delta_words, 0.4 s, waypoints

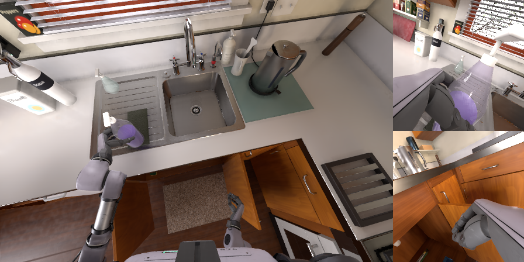R 204 881 -67, -33 58 75, 92 3 38, 0, tips 15 41 124, 21 51 125, 5 50 125, -11 51 122, -29 52 109. L -329 556 215, 47 57 67, 82 0 -57, 82, tips 15 2 125, 25 -98 127, 5 -93 126, -15 -93 122, -38 -93 108. Base. Camera 1629, 0 93 37, 100 0 0

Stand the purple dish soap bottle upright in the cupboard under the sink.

R away 1 tipaway 0t501502499i500498500m500499499r500500500l500500500 L right 12 down 6 near 61 tipaway 2 cw 1 close 15t505469499i499513503m499506500r500500500l500500501 B500500500
